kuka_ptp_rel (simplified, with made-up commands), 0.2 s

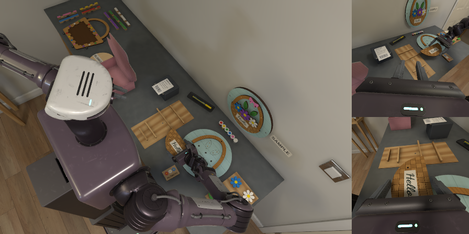R joints 62 35 -126 88 4 17 -132, 371 10 911, 0 82 -57, 100 0 0, 107. L joints 61 129 -125 132 7 28 -136, 265 339 1108, 69 -51 -51, -59 -81 0, 30. Torso joints 932. Base. Camera 74 -308 2063, 30 36 -88, 81 -58 4

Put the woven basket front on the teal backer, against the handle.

R: PTP_REL {A1 0.32, A2 4.29, A3 1.53, A4 -2.04, A5 -2.36, A6 5.82, A7 -2.17}
R: GRIP(95.0)
L: PTP_REL {A1 0.01, A2 -0.01, A3 -0.01, A4 -0.07, A5 0.01, A6 0.07, A7 0.02}
